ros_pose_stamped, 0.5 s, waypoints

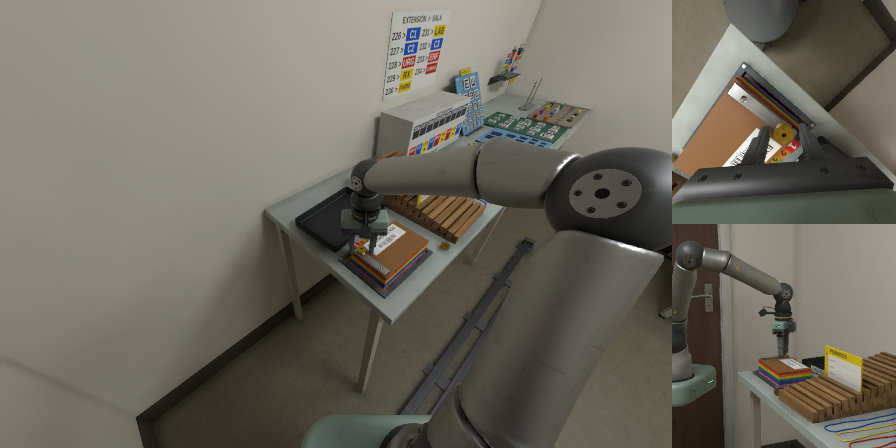R 479 80 81, 0 0 -100, 2 100 0, 42. Base. Head 0 42. Camera 16 150 588, 74 0 -67, 0 -100 0
pose: {position: {x: 0.4795, y: 0.0799, z: 0.0807}, orientation: {x: 0.008, y: 1.000, z: 0.001, w: 0.001}}
gripper: {position: 0.0421}
base: {forward: 0.0000, left: 0.0000, turn_left: 0.000}
head: {pan: -0.001, tilt: 0.732}

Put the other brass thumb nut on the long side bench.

pose: {position: {x: 0.4794, y: 0.0797, z: 0.0802}, orientation: {x: 0.125, y: 0.992, z: 0.000, w: 0.001}}
base: {forward: 0.0002, left: -0.0001, turn_left: 0.000}
